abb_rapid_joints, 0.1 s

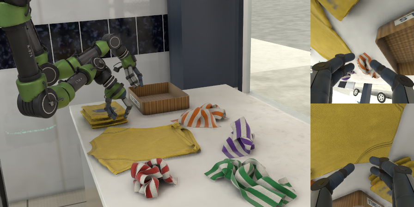R joints -47 3 100 -38 -82 -99, 442 82 94, 13 19 -97, -86 51 -1, 30, tips 0 -24 145, 12 22 147, -12 23 147. L joints 15 7 105 4 -74 -133, 584 278 166, 25 -47 -85, 66 73 -21, 30, tips 0 24 145, 12 -23 147, -12 -23 147. Torso joints 721. Base. Camera 135 -1486 644, 27 91 -30, 95 -30 -5
T_ROB_R: MoveAbsJ [-47.5,3.3,99.6,-37.5,-82.5,-98.6], vmax, fine, tool0;
T_ROB_R: g_MoveTo 29.7;
T_ROB_R: Set_thumb [0.0,-24.0,145.2];
T_ROB_R: Set_index [11.5,22.5,146.8];
T_ROB_R: Set_middle [-11.5,23.0,146.9];
T_ROB_L: MoveAbsJ [15.4,7.0,105.3,3.6,-73.6,-133.4], vmax, fine, tool0;
T_ROB_L: g_MoveTo 29.5;
T_ROB_L: Set_thumb [0.0,23.9,145.4];
T_ROB_L: Set_index [11.5,-22.9,146.7];
T_ROB_L: Set_middle [-11.5,-22.6,146.6];
Set_torso [721.4];
Set_base [0.0,0.0,0.0];

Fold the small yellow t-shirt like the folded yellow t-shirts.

T_ROB_R: MoveAbsJ [-54.5,7.2,93.0,-38.3,-85.0,-92.0], vmax, fine, tool0;
T_ROB_R: g_MoveTo 29.6;
T_ROB_R: Set_thumb [0.0,-24.1,145.2];
T_ROB_R: Set_index [11.5,22.7,146.0];
T_ROB_R: Set_middle [-11.5,23.1,146.8];
T_ROB_L: MoveAbsJ [19.5,7.1,106.1,6.7,-76.1,-136.3], vmax, fine, tool0;
T_ROB_L: g_MoveTo 29.9;
T_ROB_L: Set_thumb [0.0,23.8,145.6];
T_ROB_L: Set_index [11.5,-23.2,146.8];
T_ROB_L: Set_middle [-11.5,-23.0,146.7];
